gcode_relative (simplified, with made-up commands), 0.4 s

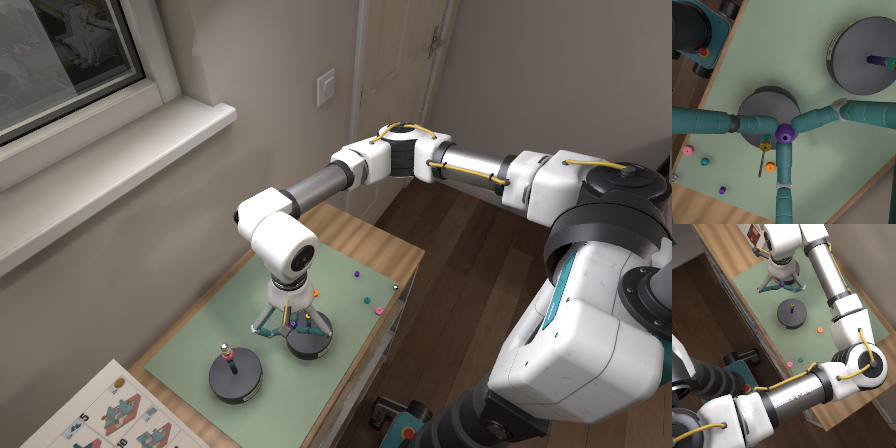R 407 105 1016, 0 1 -100, 100 5 0, 14, tips 0 -12 167, 12 7 167, -12 7 167. Camera 155 366 1763, 35 -56 -75, -82 -57 4

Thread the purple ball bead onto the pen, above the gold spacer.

G91 G1 X6.3 Y-42.0 Z8.8 A0.4 B-0.1 C-8.1 S0.0
